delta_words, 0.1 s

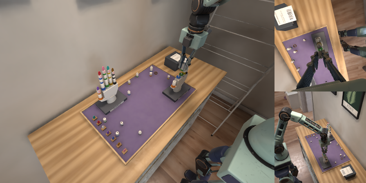R 241 442 571, -1 100 0, 67 1 -74, 16. Base. Camera 658, 0 75 66, 100 0 0

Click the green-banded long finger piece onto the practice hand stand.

R right 3 down 6 away 1 tipaway 0 close 16 B500500500
